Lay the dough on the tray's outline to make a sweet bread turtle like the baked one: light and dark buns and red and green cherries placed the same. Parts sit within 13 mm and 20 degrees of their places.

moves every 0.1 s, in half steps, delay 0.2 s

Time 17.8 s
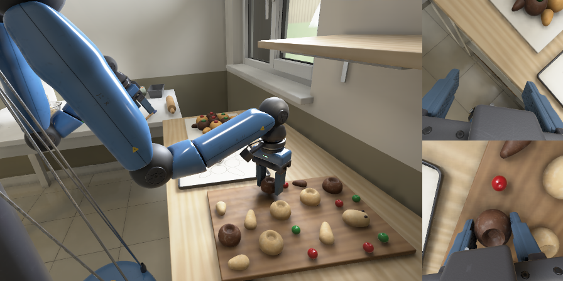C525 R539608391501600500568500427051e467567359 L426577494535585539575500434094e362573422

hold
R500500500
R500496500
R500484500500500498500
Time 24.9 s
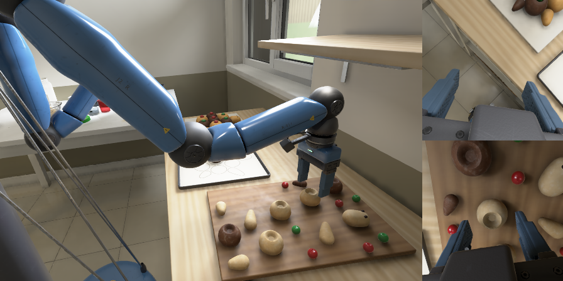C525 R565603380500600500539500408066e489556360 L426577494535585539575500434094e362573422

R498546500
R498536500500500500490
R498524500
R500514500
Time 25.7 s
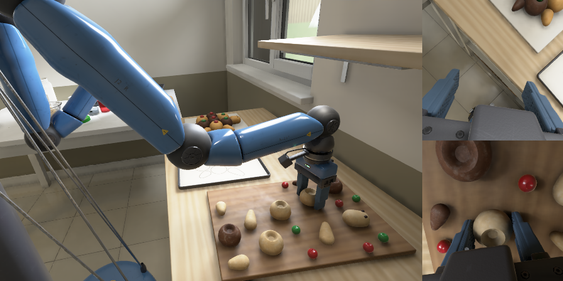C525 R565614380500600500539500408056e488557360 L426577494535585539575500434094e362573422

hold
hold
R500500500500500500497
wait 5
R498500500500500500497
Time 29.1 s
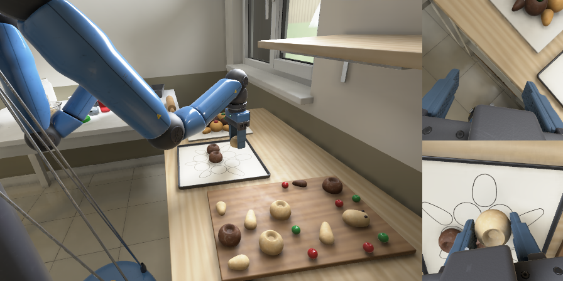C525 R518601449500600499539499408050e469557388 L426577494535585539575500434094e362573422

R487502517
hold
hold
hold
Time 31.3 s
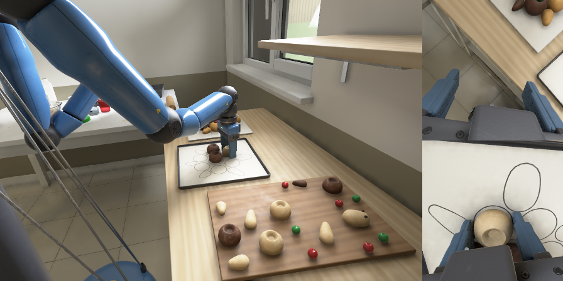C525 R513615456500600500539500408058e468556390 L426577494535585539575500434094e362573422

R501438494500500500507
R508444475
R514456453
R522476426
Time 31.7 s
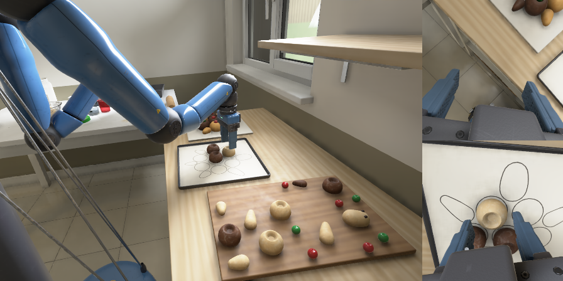C525 R514604455500600501539500408059e468556390 L426577494535585539575500434094e362573422

R530492407
R532500399
R532500399
R532502399500500498500
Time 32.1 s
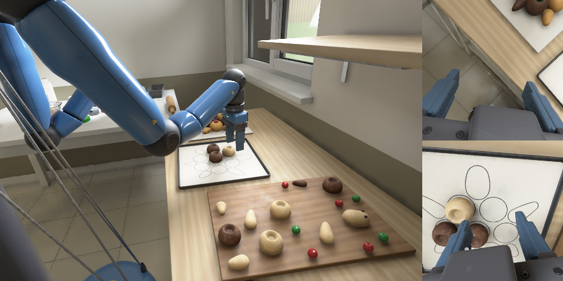C525 R519599438500600501539501408065e468561381 L426577494535585539575500434094e362573422

R532502399501500494500
R532500399503500494500
R532500399502500496500
R532500401500500496500
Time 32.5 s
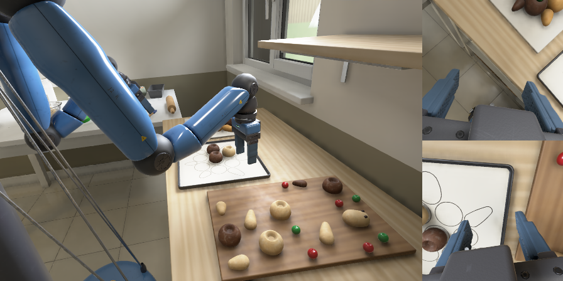C525 R526600415503600502540501408065e465566369 L426577494535585539575500434094e362573422

R534502401
R534506401498502498500
R532510399496502500500
R532512401496500502500
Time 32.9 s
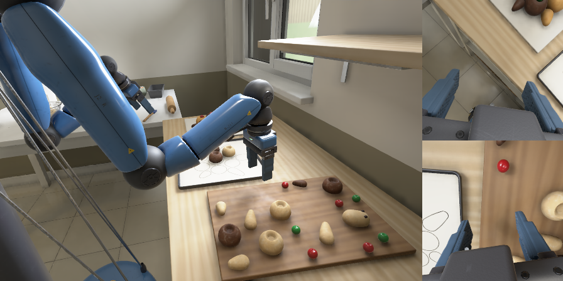C525 R533600393505600503539501408065e463568359 L426577494535585539575500434094e362573422

R529512409496500504500
R522508432
R514506457498500502500
R506502479
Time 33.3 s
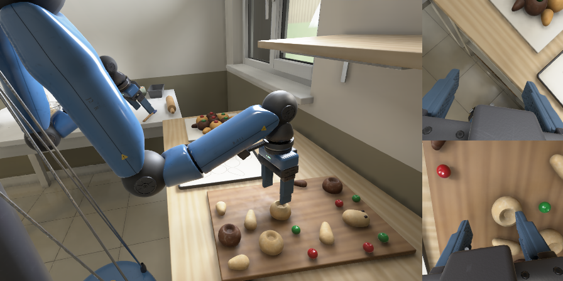C525 R540603373503600502539500408065e465569354 L426577494535585539575500434094e362573422

hold
hold
hold
R500522500498500502500
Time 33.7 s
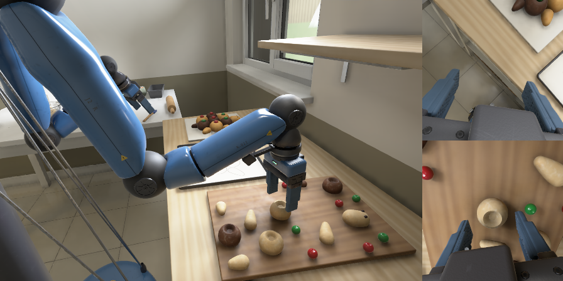C525 R541603368502600501539500408065e466568352 L426577494535585539575500434094e362573422

R500544500
R500546500500500502500
R500538500500500502491
R500524500
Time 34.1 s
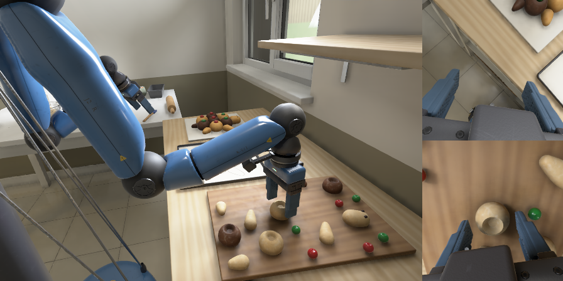C525 R541610368500600500539500408065e465569352 L426577494535585539575500434094e362573422

R500512500
R498504500
hold
R500500500
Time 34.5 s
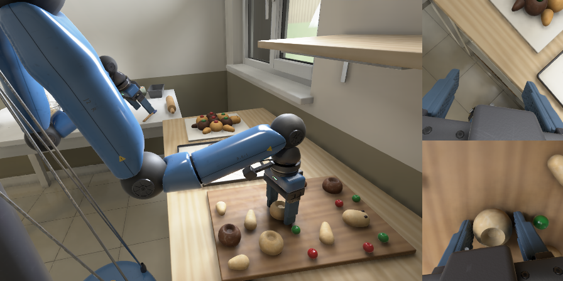C525 R541614368500600500539500408056e465569352 L426577494535585539575500434094e362573422

hold
hold
hold
R500498500500500500497
hold
R500500500
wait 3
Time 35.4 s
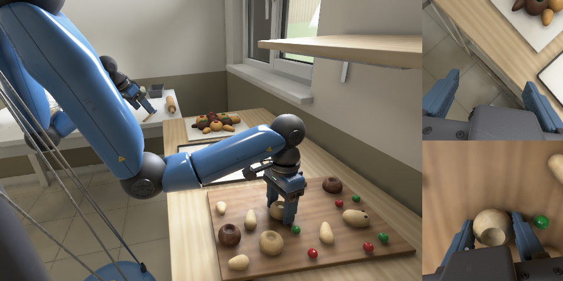C525 R541614369500600500539500408054e464569352 L426577494535585539575500434094e362573422

hold
R500500500500500500497
hold
hold
hold
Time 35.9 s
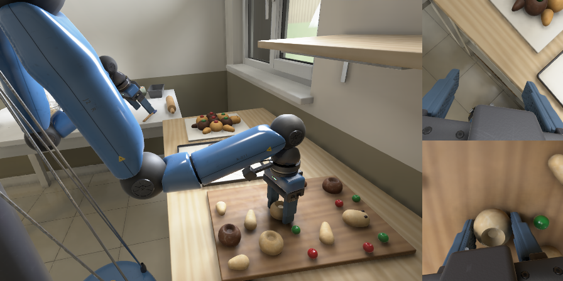C525 R541614369500600500539500408052e464569352 L426577494535585539575500434094e362573422

R500484500500500498500
R500466500501500494500
R498448502501500492500
R495438508501500492500
R493458511
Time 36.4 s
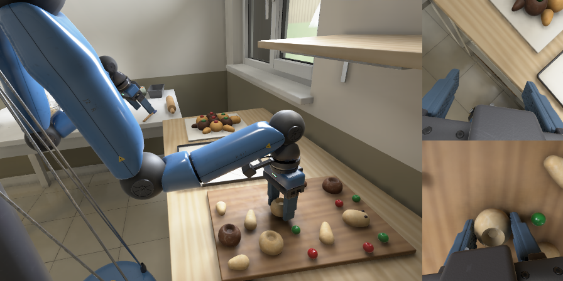C525 R541611369502600501539500408051e464569352 L426577494535585539575500434094e362573422

R495486506
hold
hold
hold
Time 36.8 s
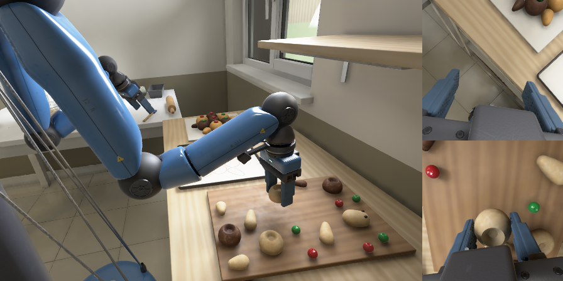C525 R540602370506600501539499408051e463569352 L425577494535585539575500434094e362573422

R491492513500500498500
R478486530502500496500
R462486553502500496500
R452486572502500496500
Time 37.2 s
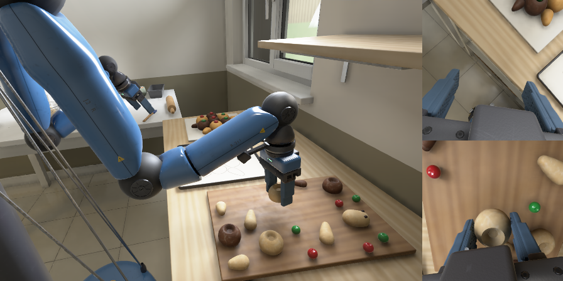C525 R539601372507600501539499408051e461570353 L426577494535585539575500434094e362573422

R445492581504500496500
R443496585
R441500585504500502500
R441500585
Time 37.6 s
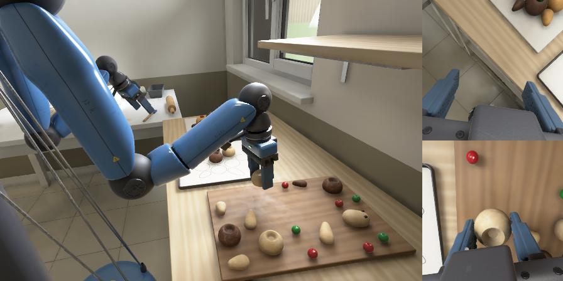C525 R530599386510599503539499408051e456571355 L426577494535585539575500434094e362573422

R443500585504500502500
R443500587
R441500587504500502500
R441498585502500504500
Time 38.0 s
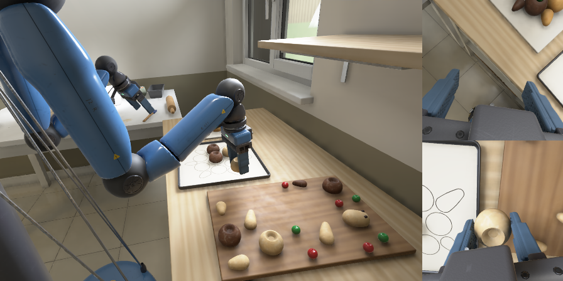C525 R517599405509599505539501408051e452571357 L426577494535585539575500434094e362573422

R443500585501498506500
R443502587501498506500
R441504587499500506500
R443508585497500508500
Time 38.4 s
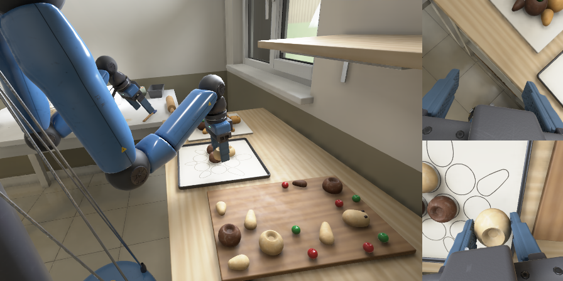C525 R504599424507600505539502408051e452570363 L426577494535585539575500434094e362573422

R443510583495500508500
R446510577495500506500
R461508557496500504500
R475506538
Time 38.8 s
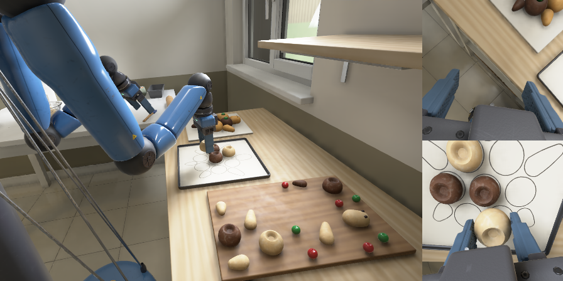C525 R491601443502600502539501408051e453567375 L426577494535585539575500434094e362573422

R489502517500500502500
R496500504
hold
hold
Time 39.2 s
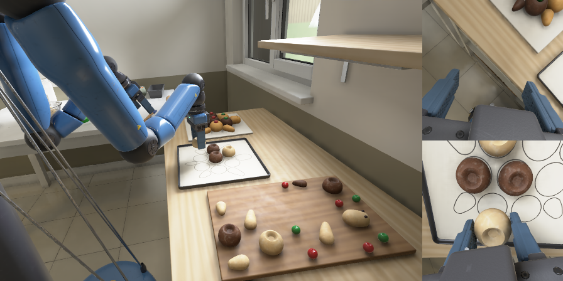C525 R485603452500600500539500408051e453565381 L426577494535585539575500434094e362573422

R500526500
R500554500
R500556498
R502546498
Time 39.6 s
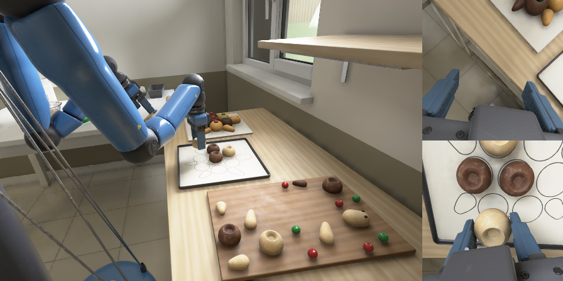C525 R485605452500600500539500408051e453565381 L426577494535585539575500434094e362573422

R500530498
R500516500500500500508
R500506500
hold
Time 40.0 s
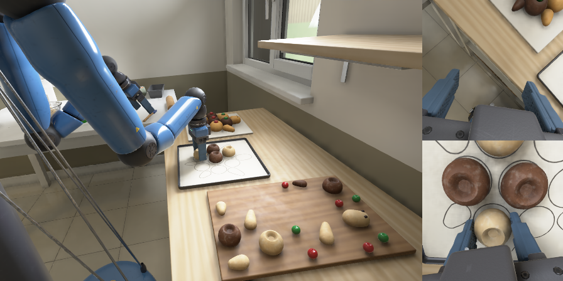C525 R485615452500600500539500408051e453566379 L426577494535585539575500434094e362573422

hold
hold
hold
hold
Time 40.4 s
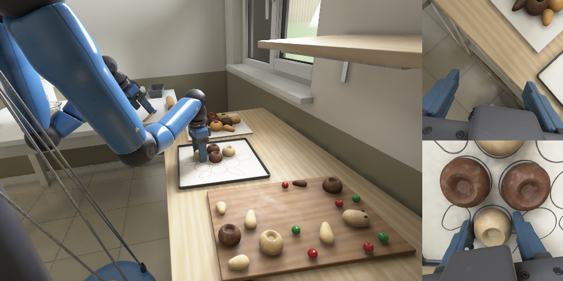C525 R485616452500600500539500408059e453566379 L426577494535585539575500434094e362573422

hold
R500484500
R500466500
R500450500
R504440498500500500507
R521442486502500498500
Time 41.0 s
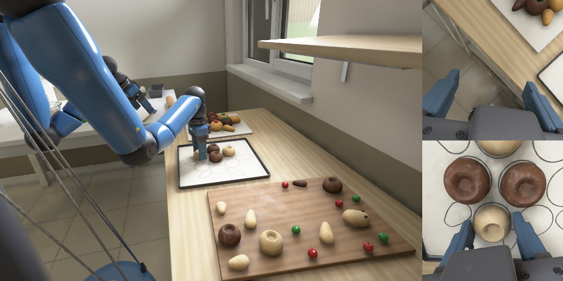C525 R485613452500600500539500408059e453566379 L426577494535585539575500434094e362573422

R544454474
R567476458500502500500
R584492449
R592500444498502500500
